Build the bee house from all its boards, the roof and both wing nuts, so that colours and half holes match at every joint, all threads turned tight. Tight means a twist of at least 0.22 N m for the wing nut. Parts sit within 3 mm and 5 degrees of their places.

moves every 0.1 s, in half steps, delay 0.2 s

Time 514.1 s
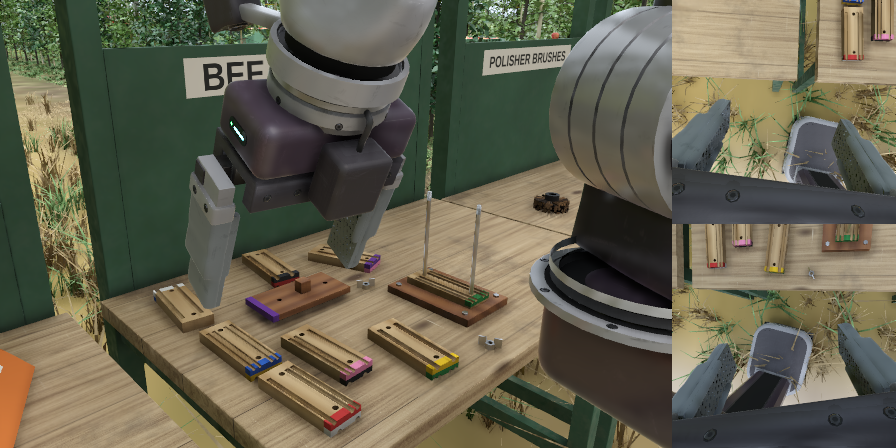C519 R587526427462591513556512582094e626429370 L488536339475590536582500557094e544431328

hold
R500502504501496498500
R497508510505492496500
R492516516509484494500
R489522526512476491500
R486526531516470489500
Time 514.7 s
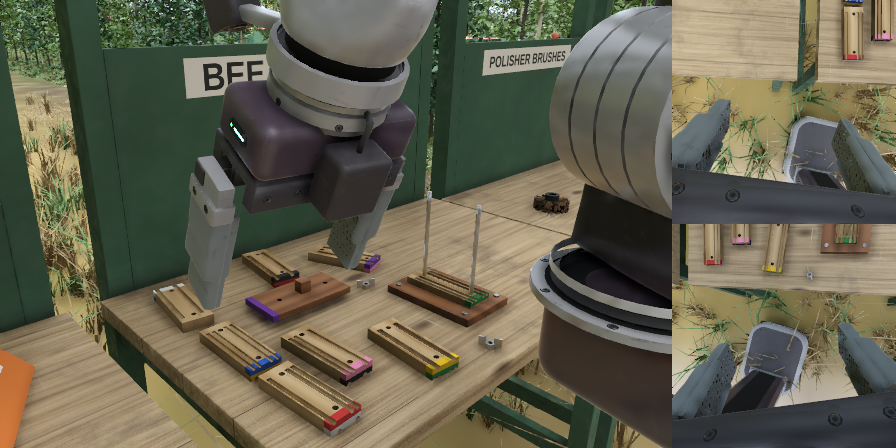C519 R586528428463592513553509584094e625429372 L488536339475590536582500557094e544431328

R484528530517470487500
R483530527516470489500
R483530527516468489500
R483530525516470489500
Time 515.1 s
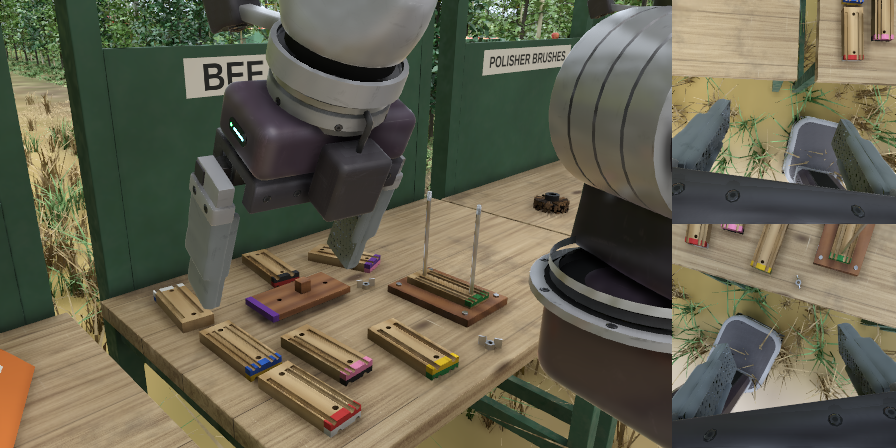C519 R583534435468593516533495594094e621430381 L488536339475590536582500557094e544431328

R482530522516470489496
R480530521516468489500
R479530520514468488500
R480532518514470488500
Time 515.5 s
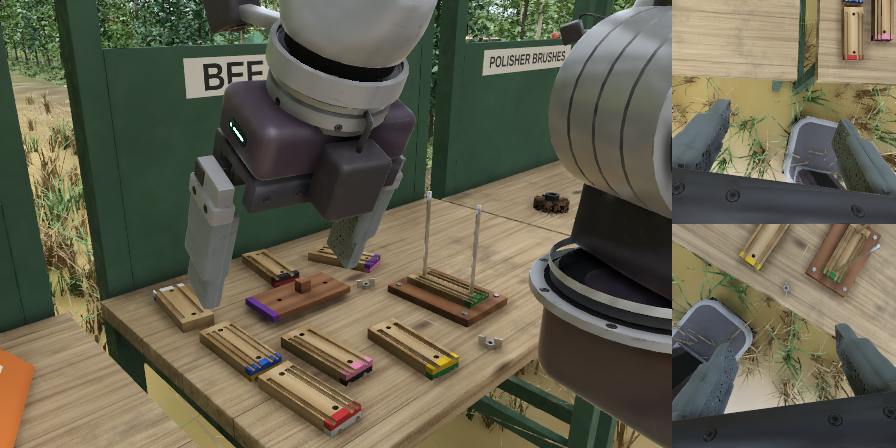C519 R579541440473594520509482598090e616432391 L488536339475590536582500557094e544431328

R478530517516470489497
R478532513516468489500
R478532513514468488500
R478532513513468489500
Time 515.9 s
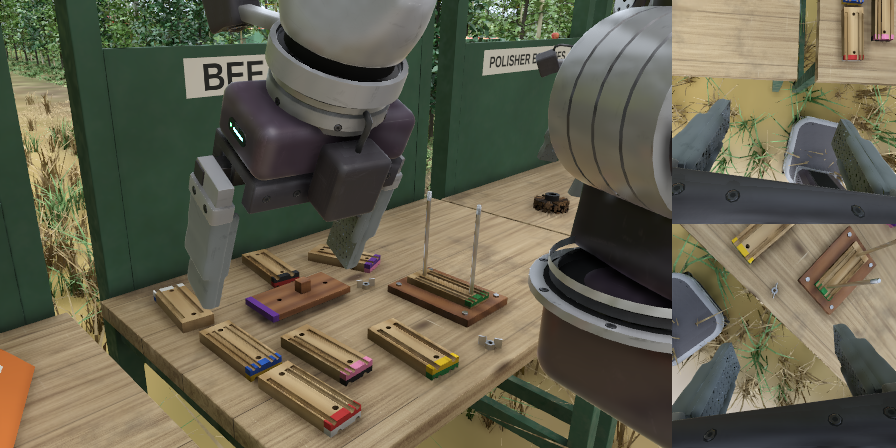C519 R574548444477594525484471594087e609436399 L488536339475590536582500557094e544431328

R478532510513468489497
R478530505513468489500
R476530504514470488500
R476532504514470488500
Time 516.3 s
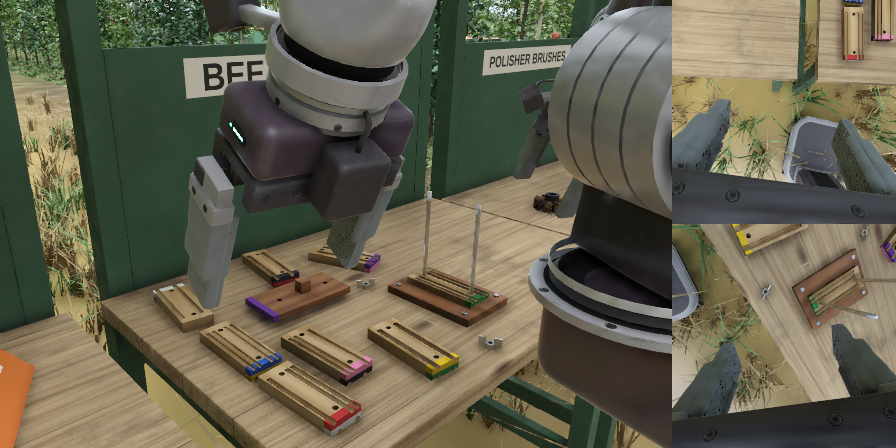C519 R569556447479593529458465584084e601440405 L488536339475590536582500557094e544431328

R476532504513468489500
R477532503515468490500
R478532498515468490496 L503498499
R479532496513468489500
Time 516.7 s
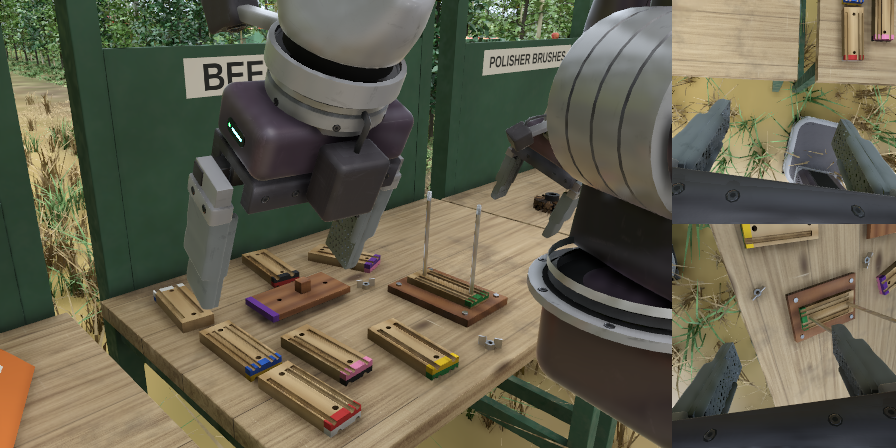C519 R563564448480592534436461567084e592445411 L487536339475590536582500557094e544431328

R479532496514468488500
R480532495514468488500
R481532493513470489497
R479532492513470489500
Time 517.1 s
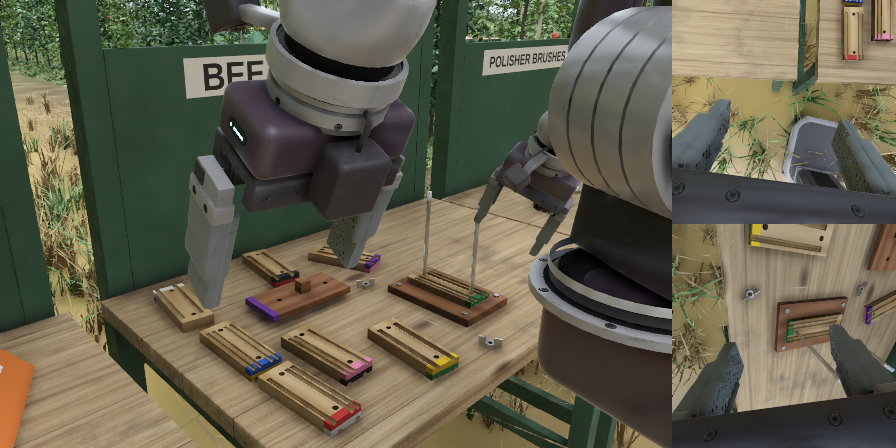C519 R558571448479590539419462544080e584452414 L488536339475590536582500557094e544431328

R480532490513468489500
R481532489513468489500
R482532487515468490500
R483532485515468490500
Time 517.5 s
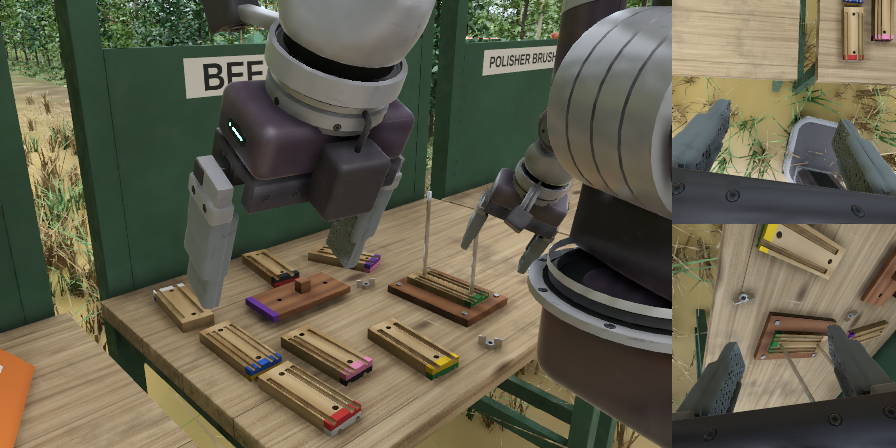C519 R553579446478587543408467520077e576459414 L487536339475590536582500557094e544431328

R484532483513468489500
R486532484513468489500
R487530483515468490500
R486530480515468490500
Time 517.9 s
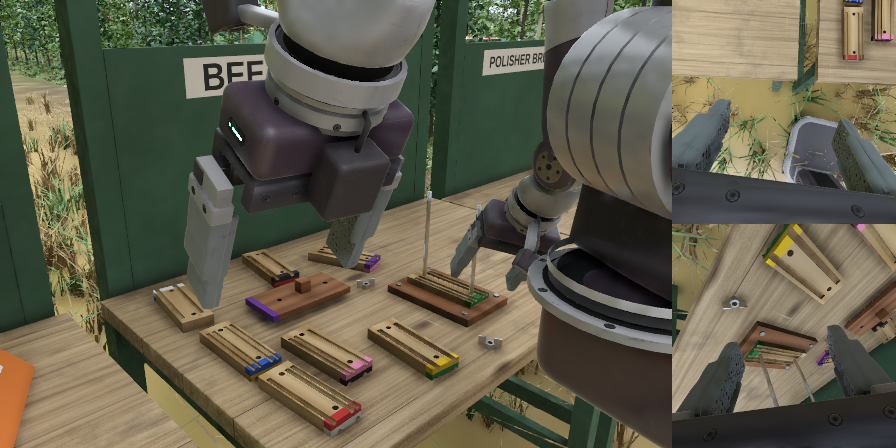C519 R549587443474584547404474493077e568468413 L487536339475590536582500557094e544431328

R487530478515468490500e469542490
R489530479515470490500e470542488
R490530478515468490500e474542484
R492530474515468490500e478542482
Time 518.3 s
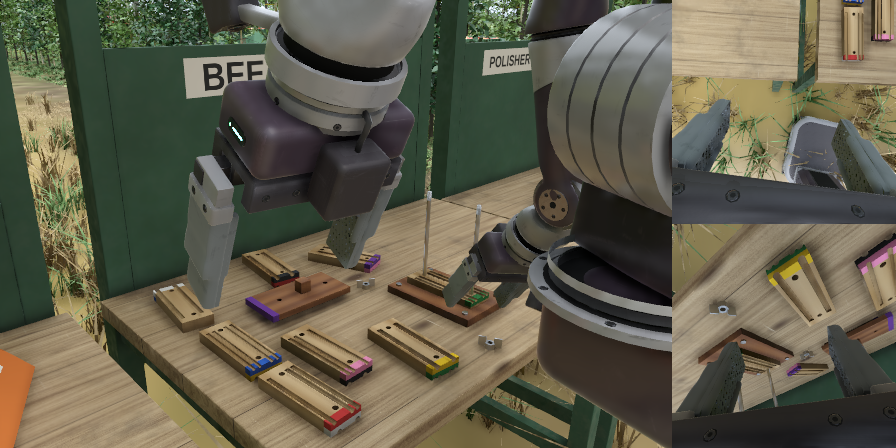C519 R546594438469581550407484467077e562477411 L487536339475590536582500557094e544430328

R494526475515470490500e478542482
R495522481514474492500
R498516485510482495500
R499508490504490498500
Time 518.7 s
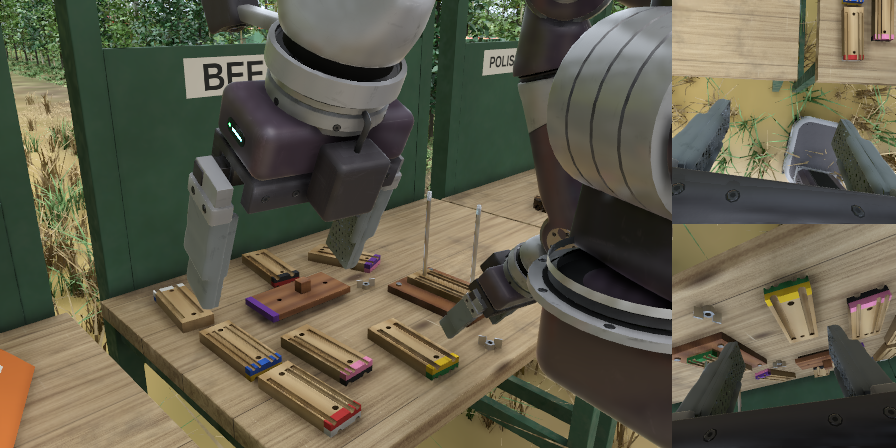C519 R544600433464578551416497445077e556486408 L487536339475590536582500557094e544431328

hold
hold
hold
hold
hold
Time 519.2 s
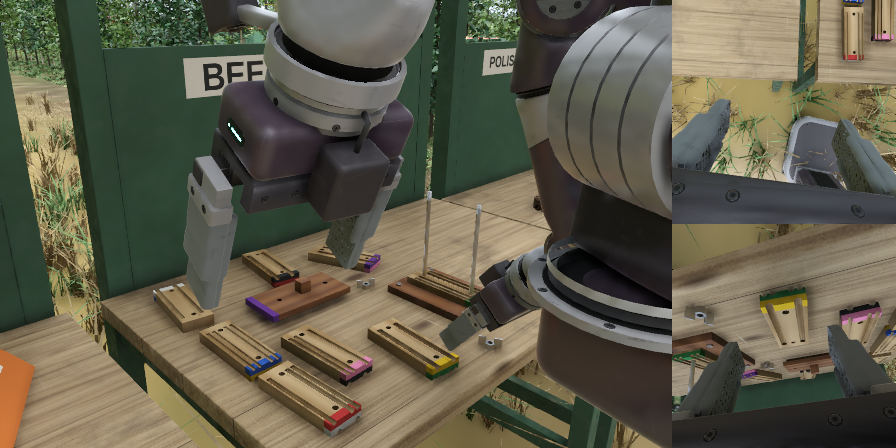C519 R543602432462577551420500440077e555490406 L487536339475590536582500557094e544431328

R504498500
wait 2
R500502500
R493514508
R488530516
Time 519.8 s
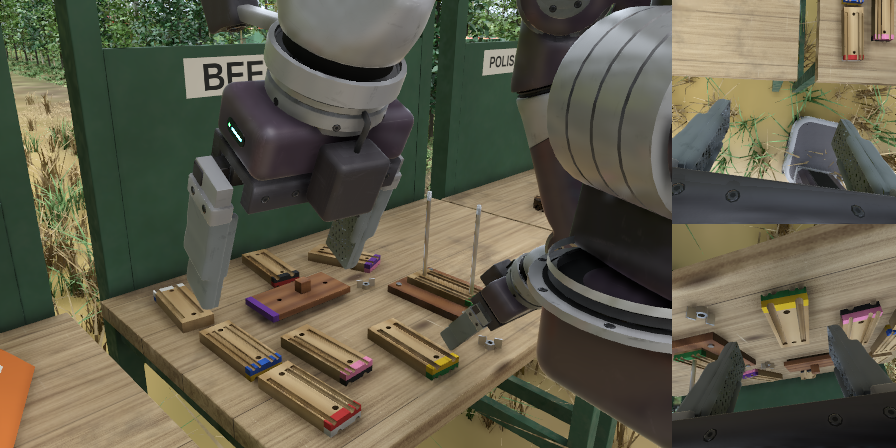C519 R543602432462577551420500440077e555490406 L487536339475590536582500557094e544431328

R479548527
R470560533
R470560533500498500500
R474552531
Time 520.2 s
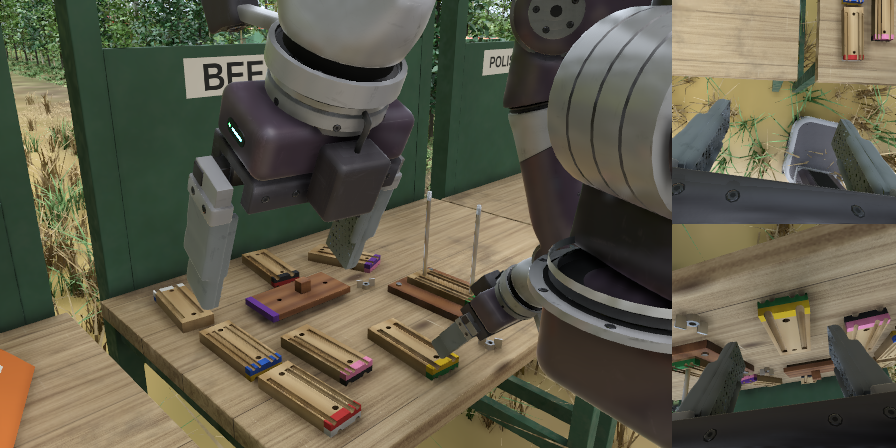C519 R540609435462577551420500440077e554496409 L487536339475590536582500557094e544431328

R483536525
R491520515
R496508507
hold
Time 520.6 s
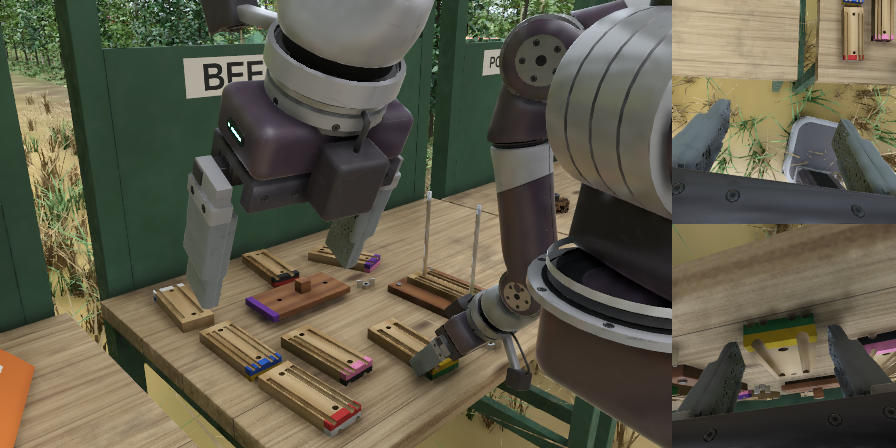C519 R534620442461577551420500439077e555507413 L487536339475590536582500557094e544431328

hold
R503498499500500500460
R503500499500500500460
R503500499500500500460
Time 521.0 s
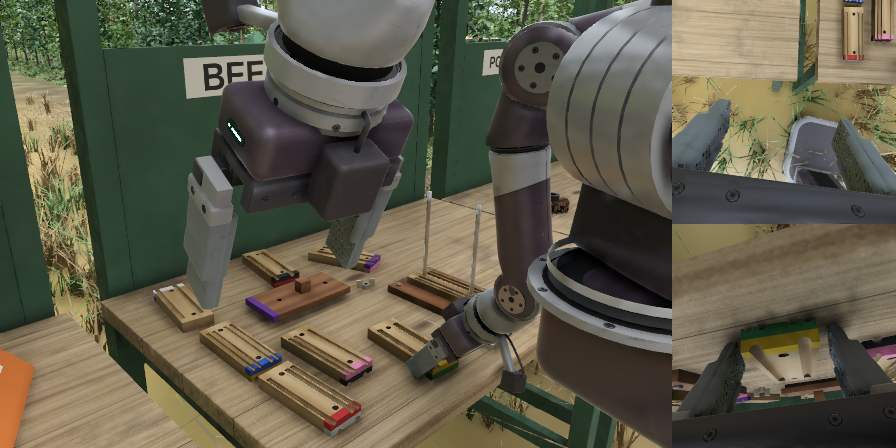C519 R533621443461577551420500439077e555508414 L487536339475590536582500557094e544431328

R501498498500500500490
R501498498500500500490
R502500501500500500490
hold
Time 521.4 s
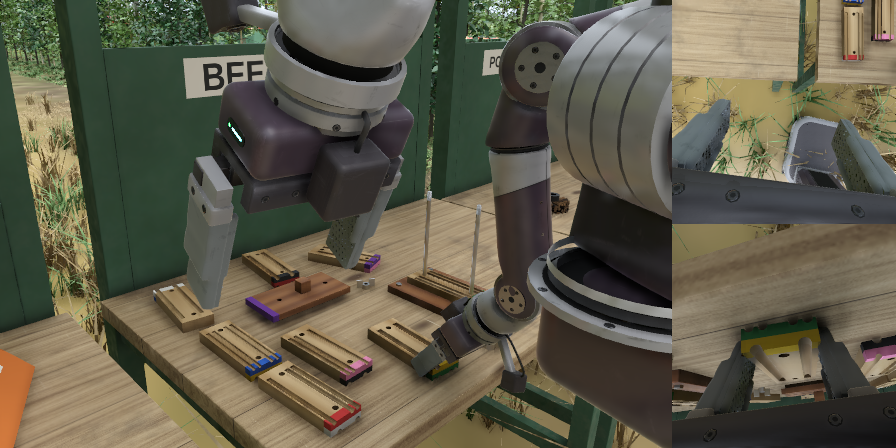C519 R533621443462577551420500439057e555508414 L487536339475590536582500557094e544431328

hold
hold
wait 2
R500482500
R501464505
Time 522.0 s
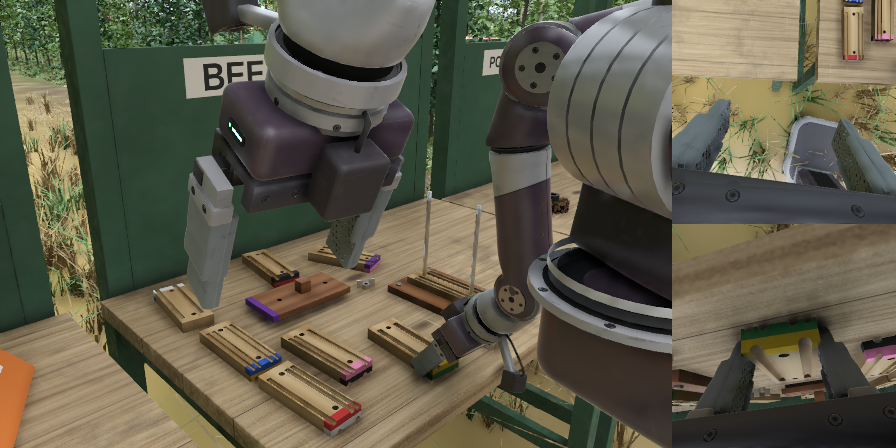C519 R534621443462577551420500439057e555508414 L487536339475590536582500557094e544431328

R504444521500498500500
R505430538
R507422551500498500500
R507418554501496503500
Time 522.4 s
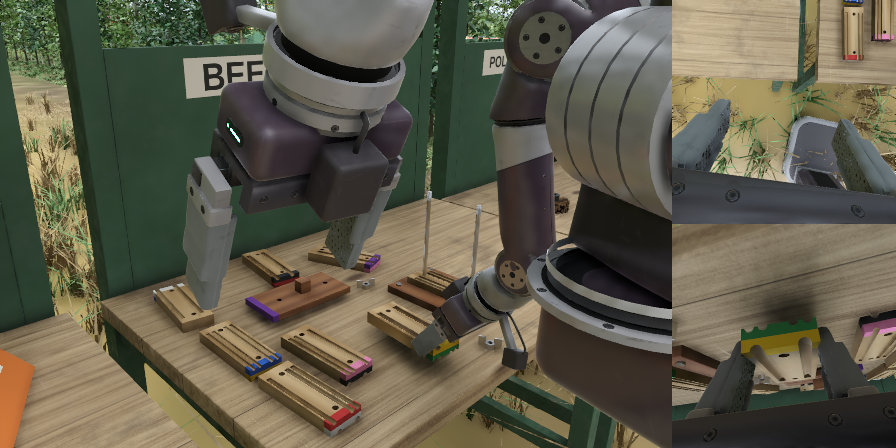C519 R534612446461577550421500439057e556501416 L487536339475590536582500557094e544431328

R507416554502496501500
R505416553500496500500
R505416553
R505416553500498500500
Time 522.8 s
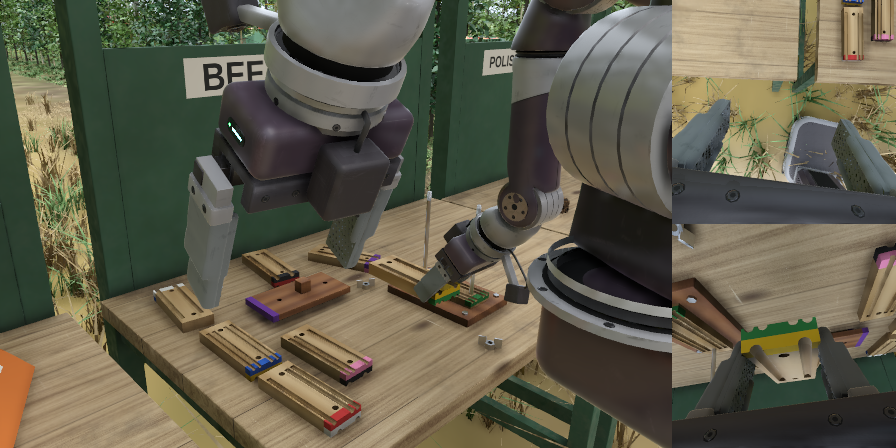C519 R535594458459577549423500436057e565484423 L487536339475590536582500557094e544431328

R505418553502496501500
R505418553502496501500
R505418553500496500500
R506424548
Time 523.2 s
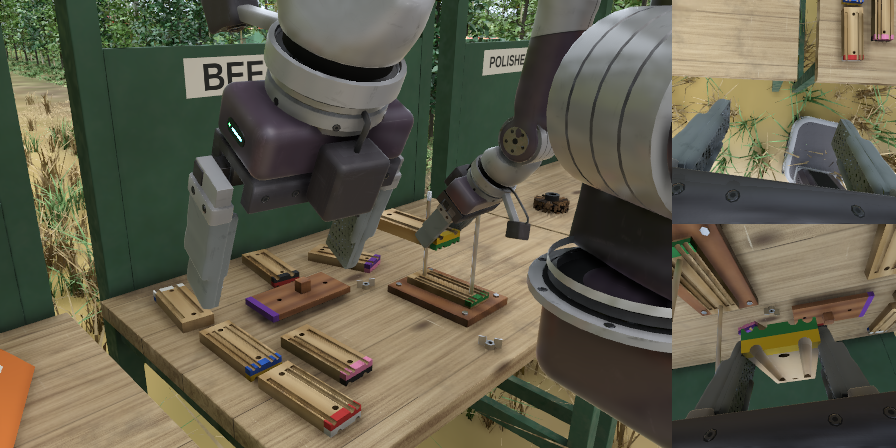C519 R536576470458577548425500434057e575469425 L487536339475590536582500557094e544431328

R505440538502498501500
R503460525
R502478513
R501492503500500500500
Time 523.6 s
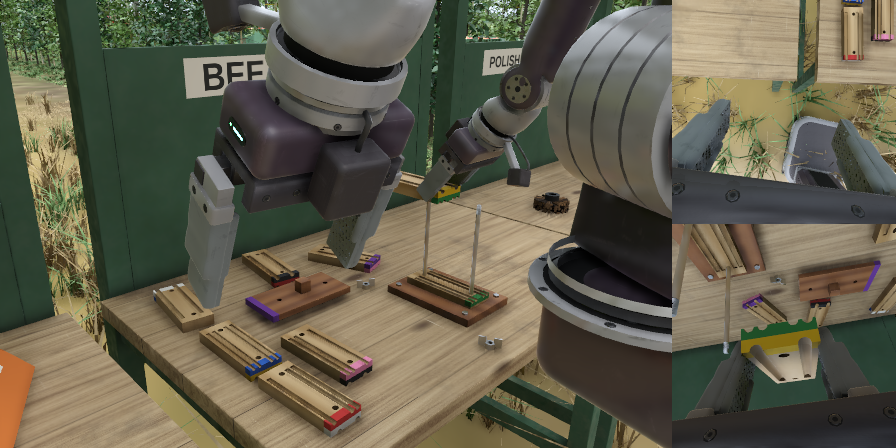C519 R538562479457577547426500432057e584458425 L488536339475590536582500557094e544431328

hold
hold
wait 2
R502498497
hold
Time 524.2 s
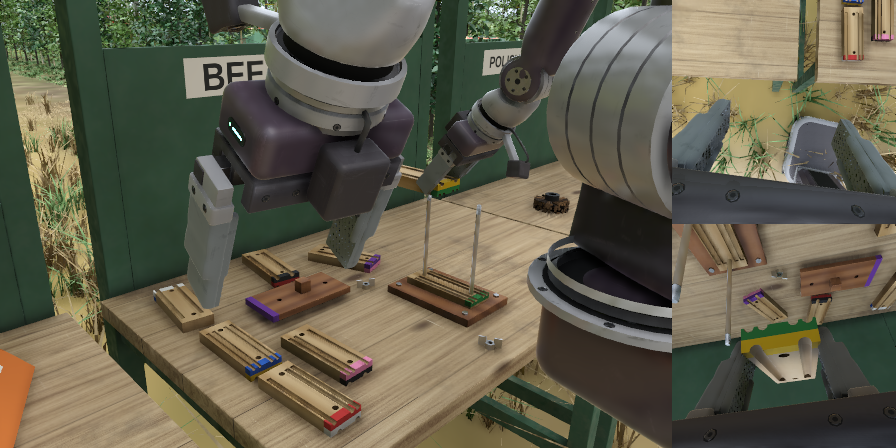C519 R537560480457577547426500432057e585457425 L487536339475590536582500557094e544431328

hold
R512502503
R526506511
R545512523
R562516533
R567518536
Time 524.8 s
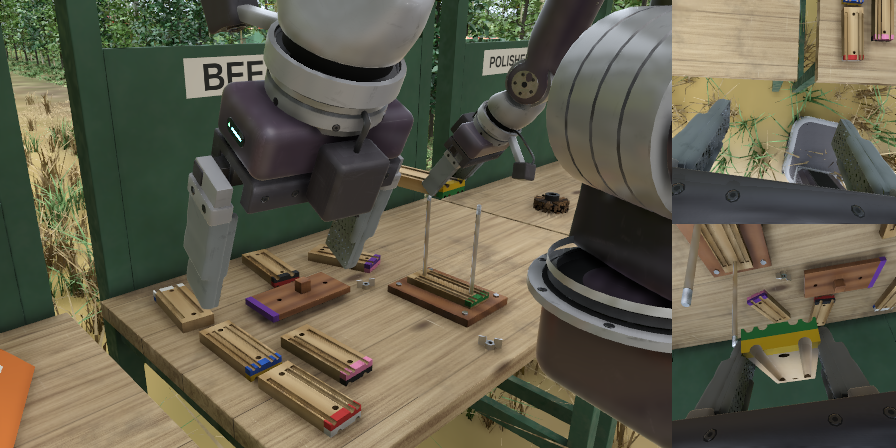C519 R541562482457577547426500432057e586457426 L487536339475590536582500557094e544431328

R565518535
R550512526
R532506517
R516500508
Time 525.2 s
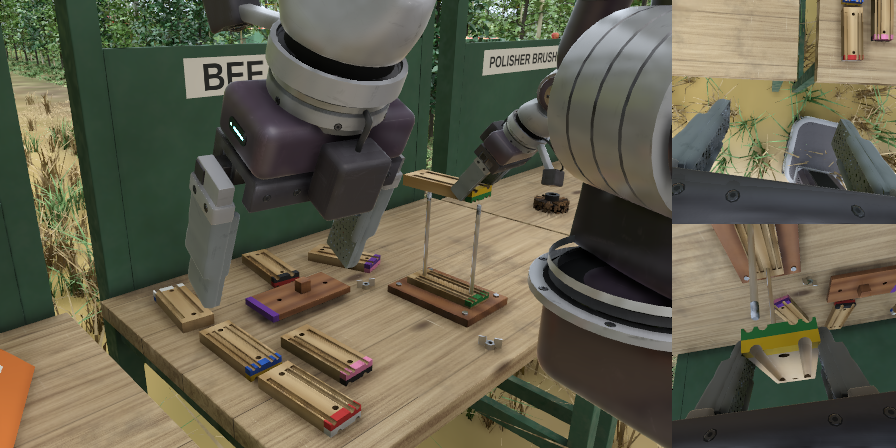C519 R555566489457577547427500432057e594460433 L488536339475590536582500557094e544431328

hold
hold
hold
R504504498
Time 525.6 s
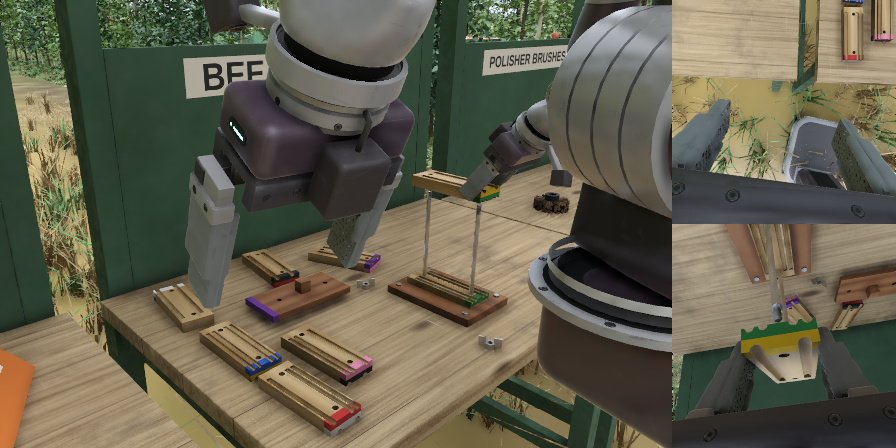C519 R558567491457577547426500432057e596461435 L488536339475590536582500557094e544431328

R505510496
R505514496
R507512497
R503506499
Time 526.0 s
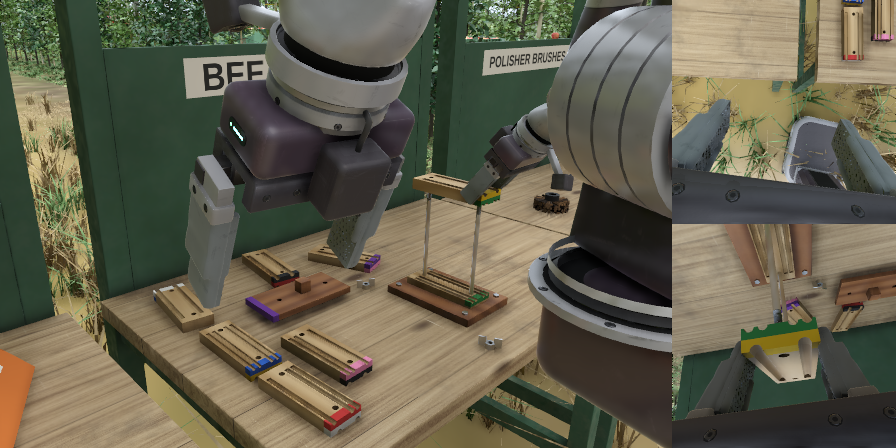C519 R558568491457577547426500432057e596462436 L488536339475590536582500557094e544431328

R499502502
R496502502
R498502503
R498508503
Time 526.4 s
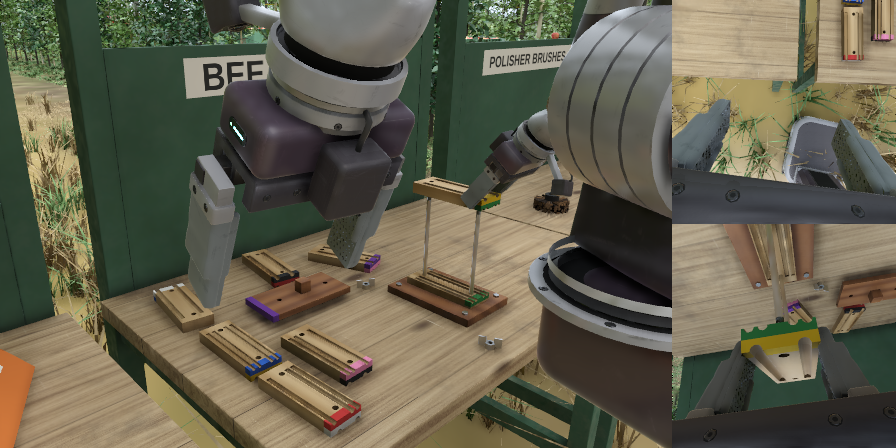C519 R558570491457577547426500432057e596464437 L488536339475590536582500557094e544431328

R497508501
R498504496501498503500
R498500496501496503500
hold
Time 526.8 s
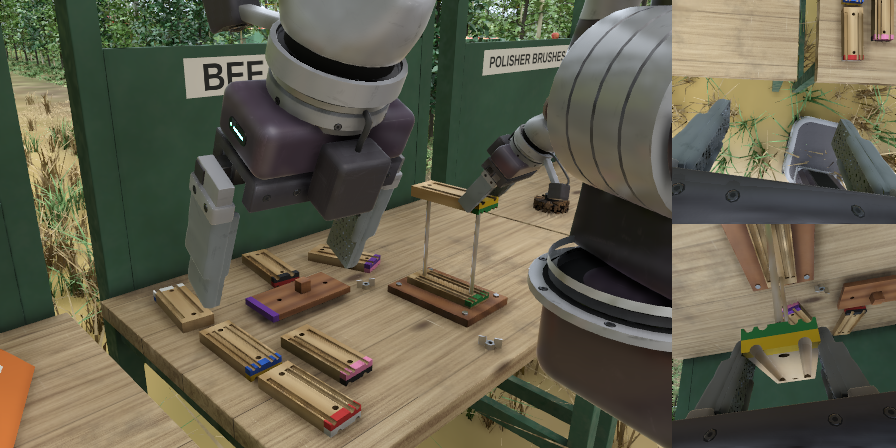C519 R558572492457577547426500432057e595465438 L488536339475590536582500557094e544431328

R498500496
hold
hold
R499504497
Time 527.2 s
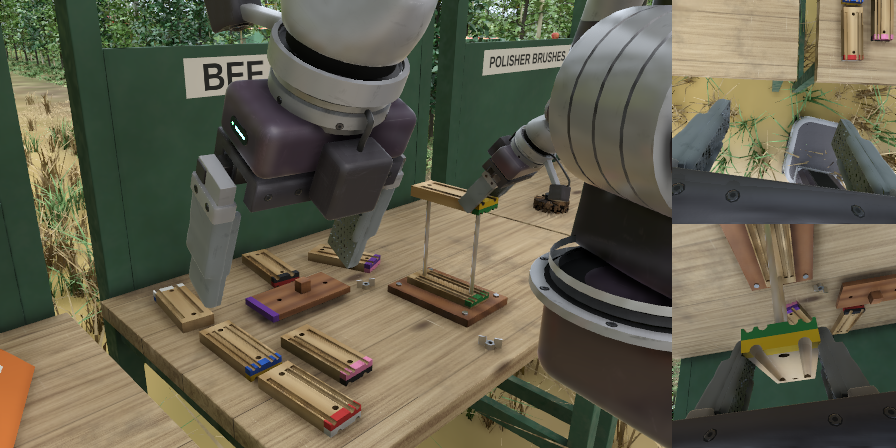C519 R558572492456577547427500432057e595466438 L488536339475590536582500557094e544431328

R499510497500500500500
R499512497
R499508497
R502504497
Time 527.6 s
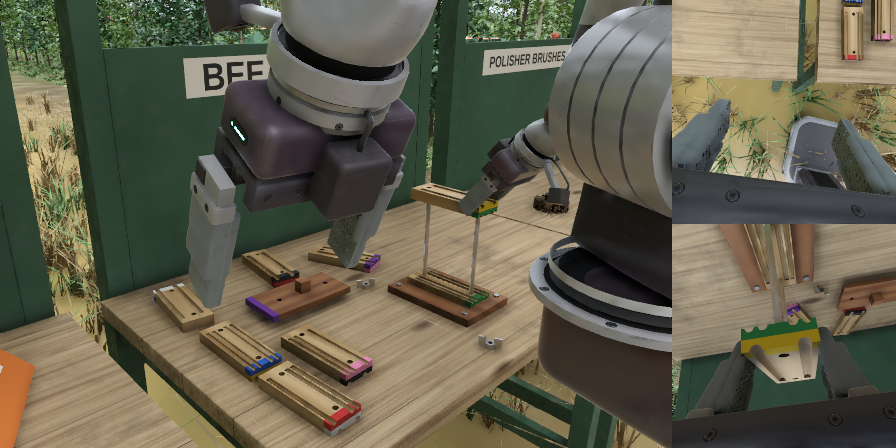C519 R558574492457577547427500432057e595467438 L488536339475590536582500557094e544431328

R505502496
R509504496498500499500
R511504497
R507504500
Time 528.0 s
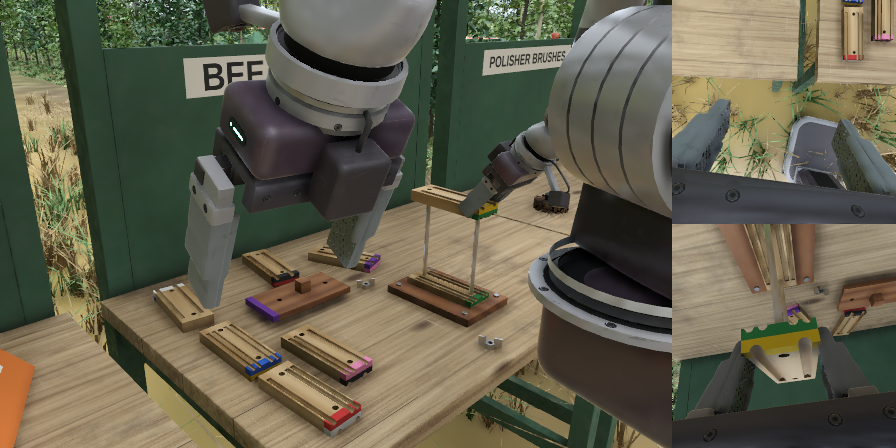C519 R558574492456576547427500432057e595467439 L487536339475590536582500557094e544430328

R502502497
R502500497
hold
hold
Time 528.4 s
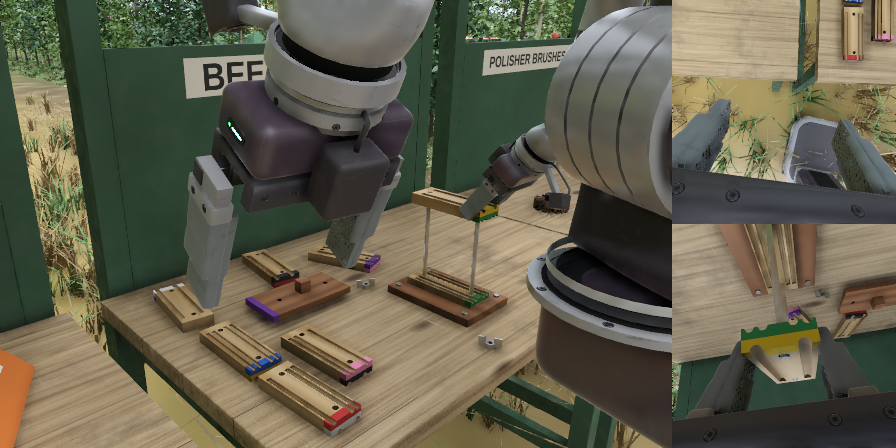C519 R558576492457577547427500432057e595468439 L487536339475590536582500557094e544431328

R500514500498500499500
R497532501497500498500
R497550501
R498564499
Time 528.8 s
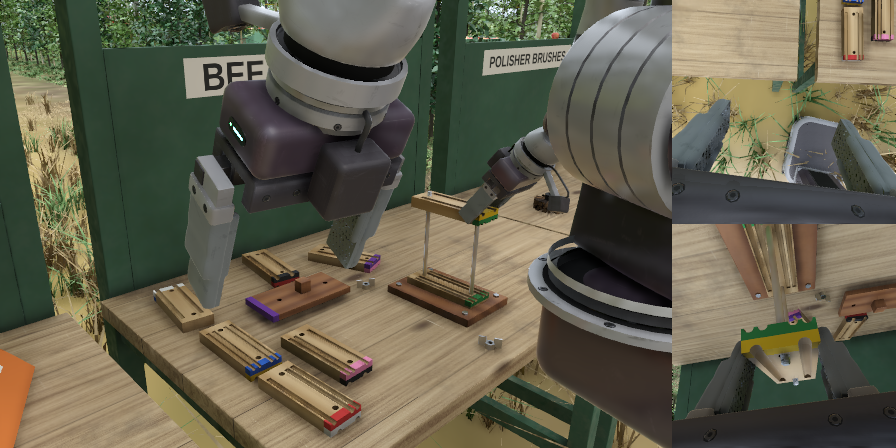C519 R558578492457578546427500432057e595469440 L488536339475590536582500557094e544431328

R500572500501500498500
R500574500
R500574500
R501574498
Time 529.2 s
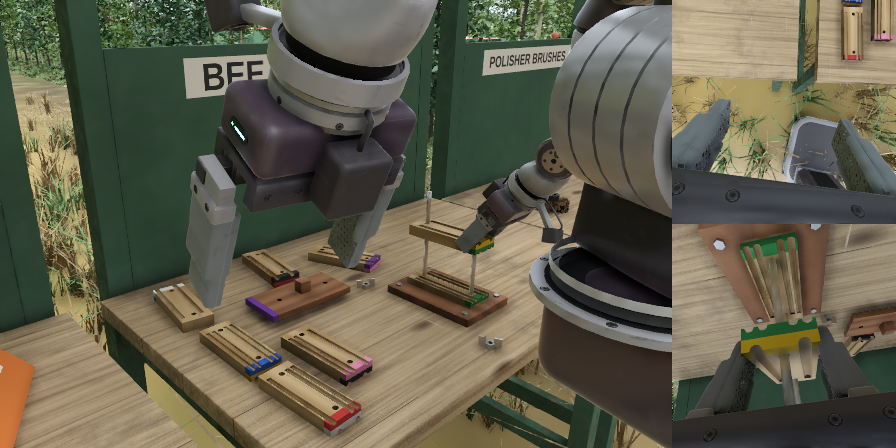C519 R558593492458579545427500432057e592481444 L488536339475590536582500557094e544431328

R501568498
R499558497
R501540498
R501524498500500500519
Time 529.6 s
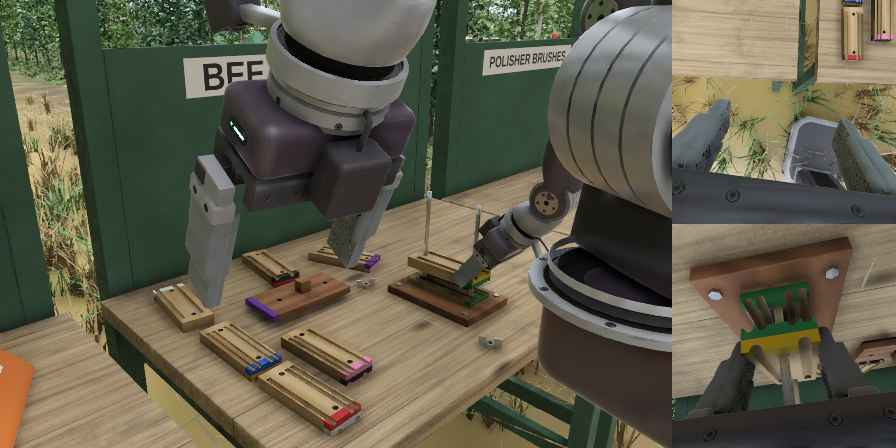C519 R558609492458578546427500432057e591496448 L488536339475590536582500557094e544431328

R501510498
hold
hold
hold
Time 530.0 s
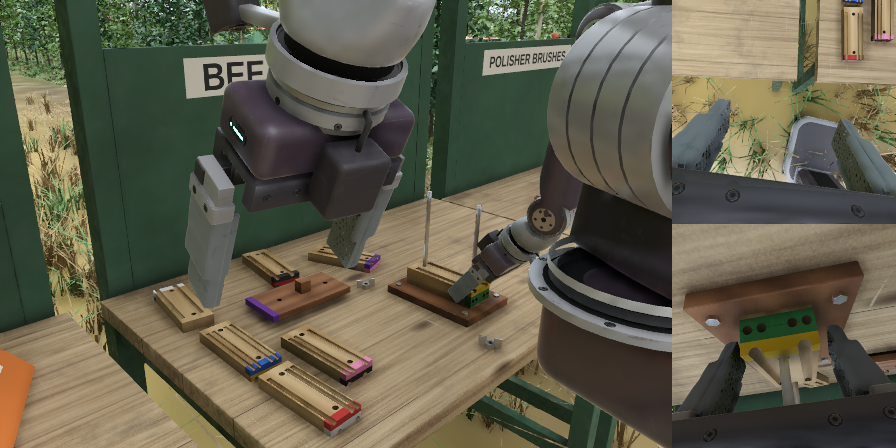C519 R557614492458578546427500432076e590503448 L487536339475590536582500557094e544431328

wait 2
R508484491
R518468483
R533454476
R549448474501500503500e530444509 Le500502500
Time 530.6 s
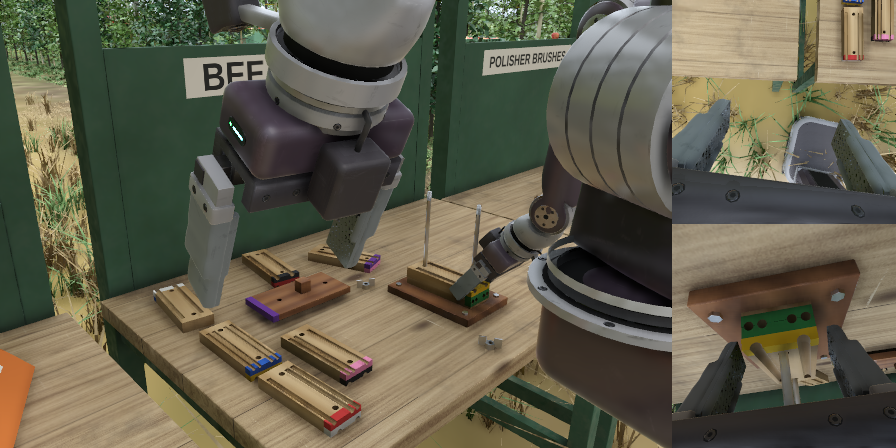C519 R559612491458578546427500432076e590501448 L487536339475590536582500557094e544431328

R567450478
R578456487502500504500
R565466493
R545478495
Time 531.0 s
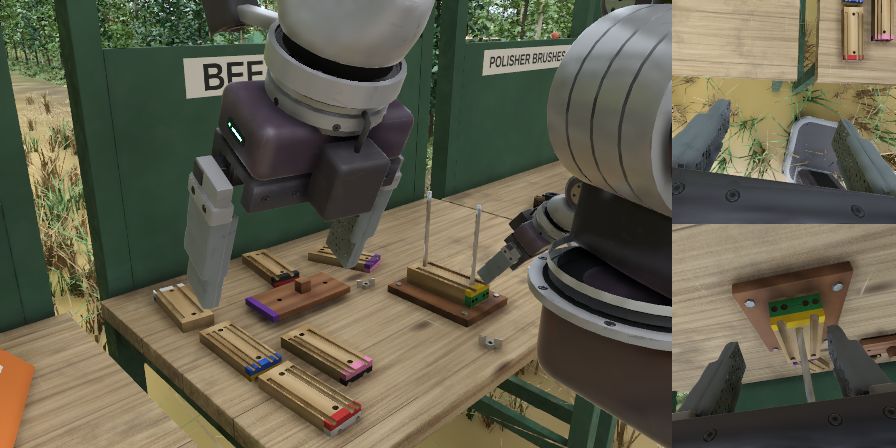C519 R571601486457577546427500432076e597490449 L487536339475590536582500557094e544431328

R522490495
hold
hold
R500498500
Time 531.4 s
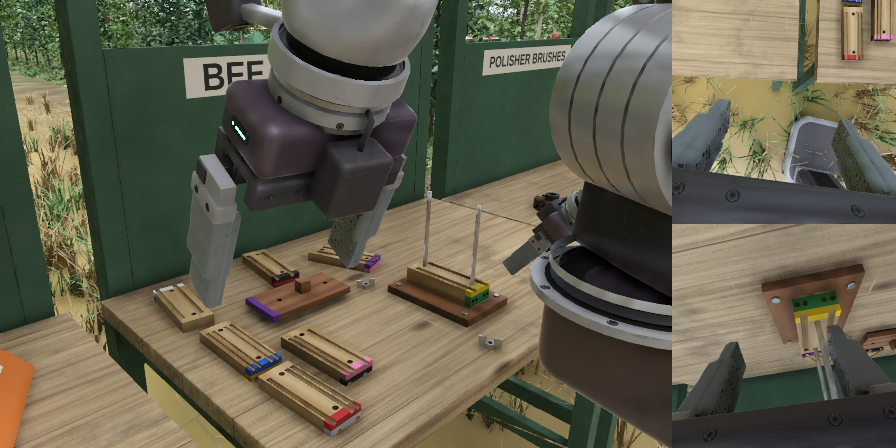C519 R579598485456577547427500432076e606485450 L488536339475590536582500557094e544431328

hold
R501498498 B503495502
B509487505
B515478509
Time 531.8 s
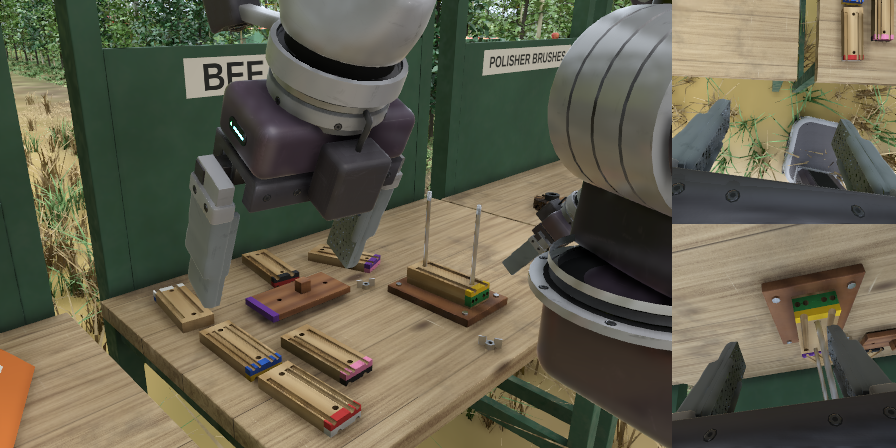C519 R579598486457577547427500432076e606485450 L488536339475590536582500557094e544431328

B521469513
B526462516
B530456518
B534451519
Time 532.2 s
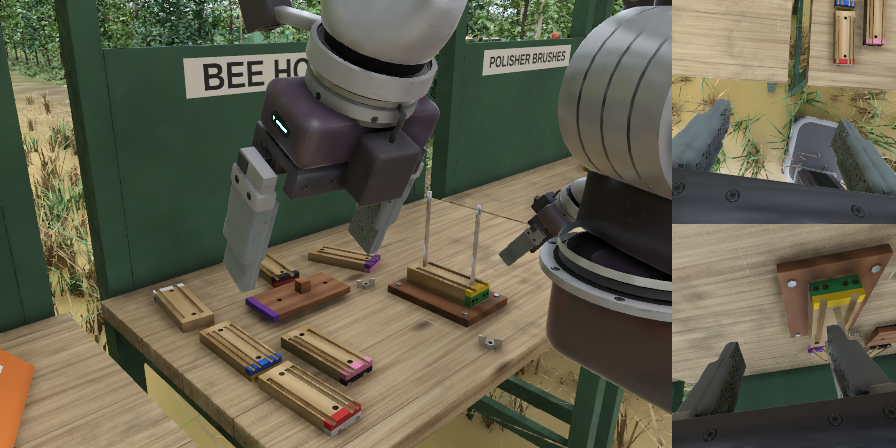C519 R580597497455577546429500430076e608485461 L493536347474590535580500559094e549431337

B536448521
B537447522
B537446522
B537447521
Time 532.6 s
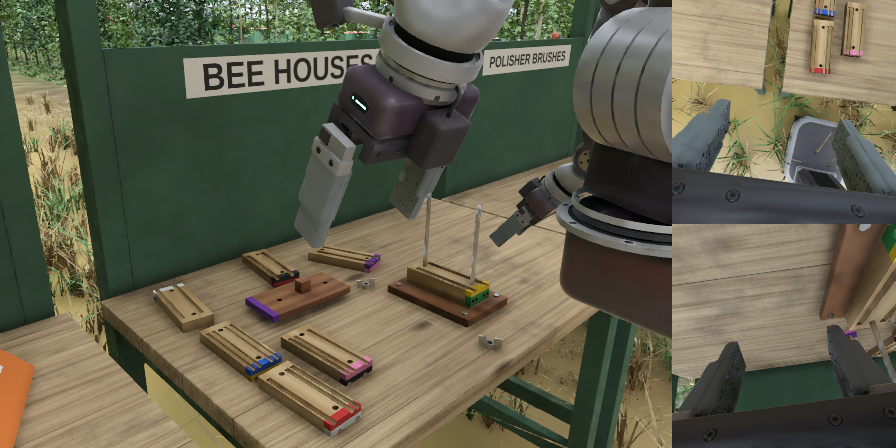C519 R580598520452577543433500426076e611485485 L503536366472590533577500564094e559431358

B534451520
B530456518
R499496495502500501500 B526462516
B521469513
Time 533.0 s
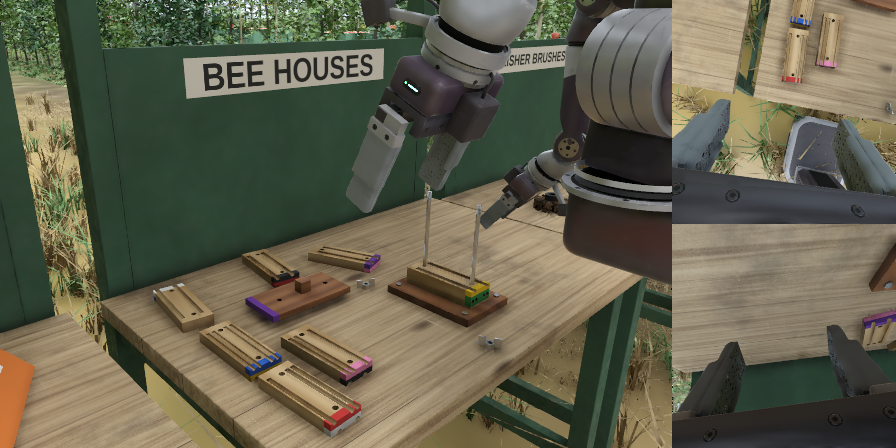C519 R580598545450577539438499421076e612485512 L513536387470590531572500569094e569431382

B516477509
B509487505
hold
hold
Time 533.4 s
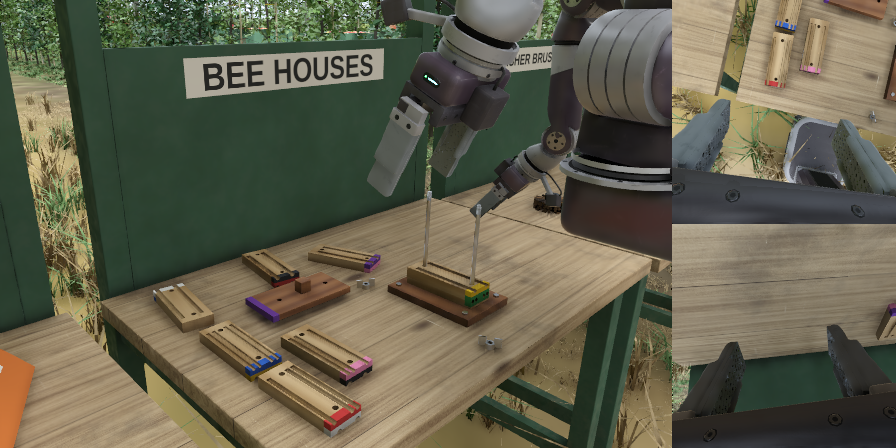C519 R579598559448576538441500419076e612485528 L517536398469590530570500572094e574431397

hold
hold
hold
hold
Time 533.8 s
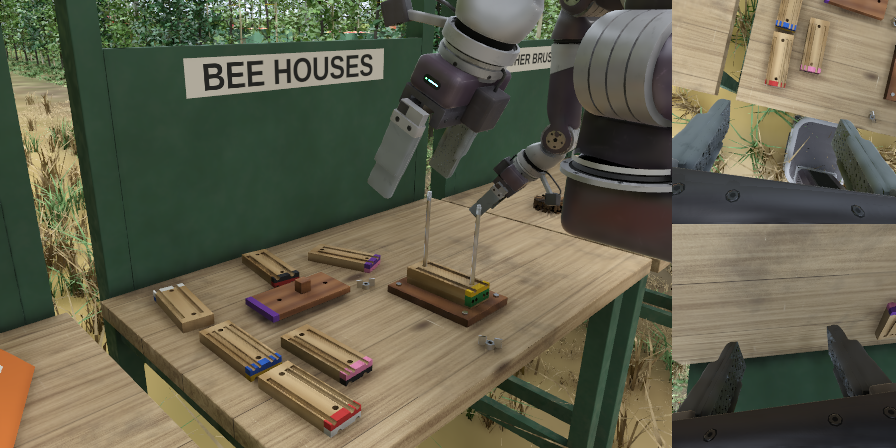C519 R578597558448576538441500419076e612485529 L517536396469590530570500572094e574431398

hold
hold
hold
R501504498 L502504497
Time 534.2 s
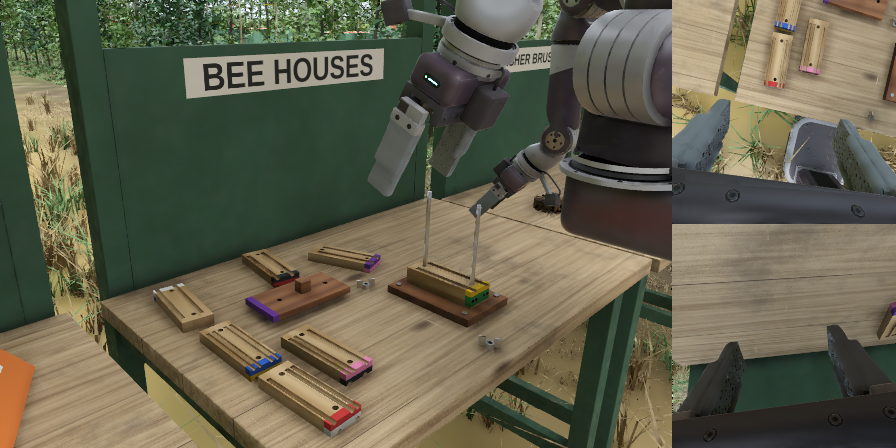C519 R578598559448577538441500419076e612485529 L517536397469590530570500572094e574431398

R501518498e500520500 L501518498e498518499
R501530498e501532498 L500532500e502534501
R500532500e501534498 L500534500e505540503
R500522500e500524500 L501524498e503528502
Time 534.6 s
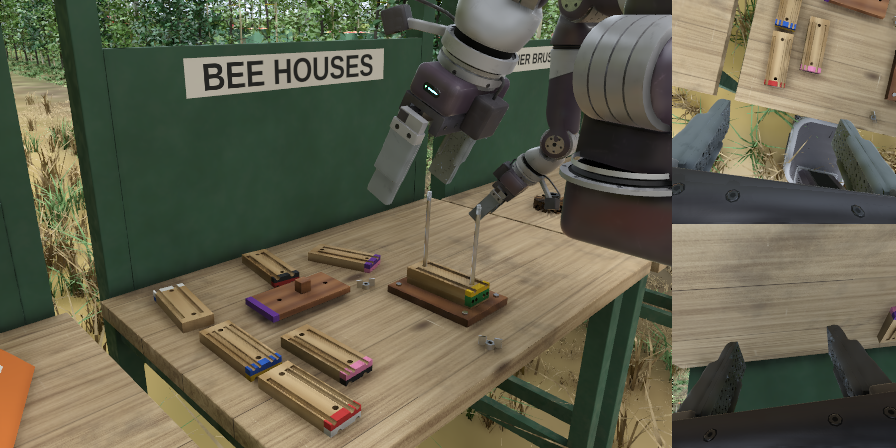C519 R578601558448577538441500419076e612487530 L517539397469590530570500572094e574432397

hold
hold
hold
hold
